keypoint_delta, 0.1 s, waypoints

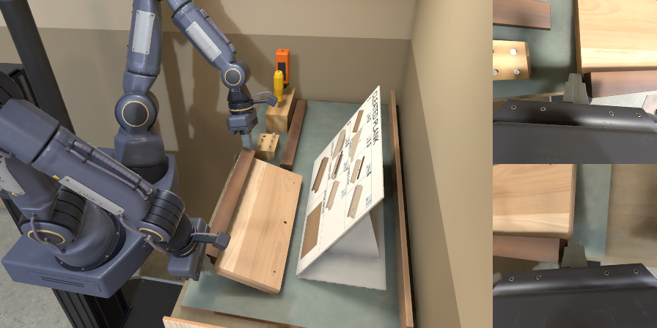R -121 711 564, 24 94 23, -17 27 -95, 0. L -32 711 958, 11 94 -31, -26 -28 -93, 0. Base. Camera 798, -3 61 79, 100 6 0

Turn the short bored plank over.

R483444507520492508521495500 L479444495519492488520493487 B500500500
